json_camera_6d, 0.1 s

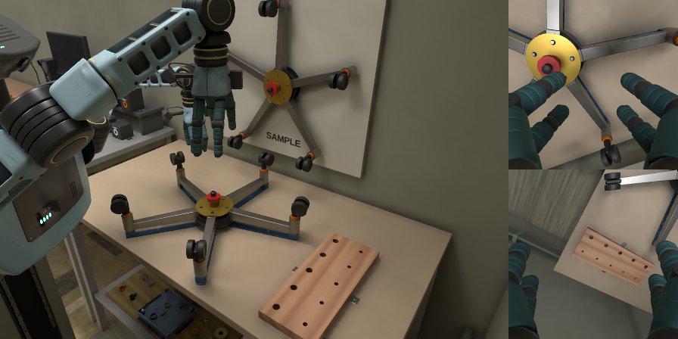R -72 -65 677, 1 89 46, 13 -46 88, 112, tips 19 -66 131, 19 66 131, -19 66 131, -19 -66 131. L -189 -82 1157, 1 88 47, -37 -43 82, 49, tips 18 33 131, 19 -33 131, -19 -33 131, -19 32 131. Base. Camera 715, -1 -89 -46
{"right": {"position": [-0.072, -0.065, 0.677], "rotation": [-0.991, -0.054, 0.123, 0.135, -0.460, 0.878], "gripper": 0.112, "thumb": [0.019, -0.066, 0.131], "index": [0.019, 0.066, 0.131], "middle": [-0.019, 0.066, 0.131], "ring": [-0.019, -0.066, 0.131]}, "left": {"position": [-0.189, -0.082, 1.157], "rotation": [-0.928, 0.184, -0.325, -0.374, -0.429, 0.823], "gripper": 0.049, "thumb": [0.018, 0.033, 0.131], "index": [0.019, -0.033, 0.131], "middle": [-0.019, -0.033, 0.131], "ring": [-0.019, 0.032, 0.131]}, "base": [0.000, 0.000, 0.000]}

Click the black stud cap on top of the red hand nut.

{"done": true}
